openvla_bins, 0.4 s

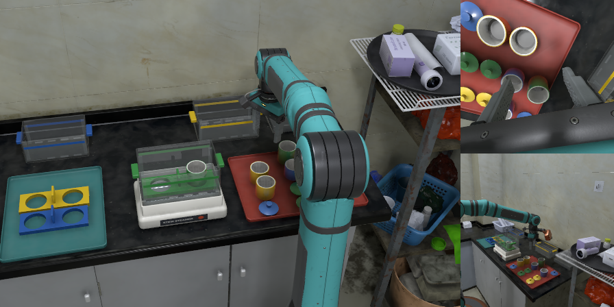R 104 -63 1636, -3 76 64, -71 -47 52, 72. Base. Camera 1893, 2 -76 -65

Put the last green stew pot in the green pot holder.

170 133 170 127 110 113 166 128 128 128
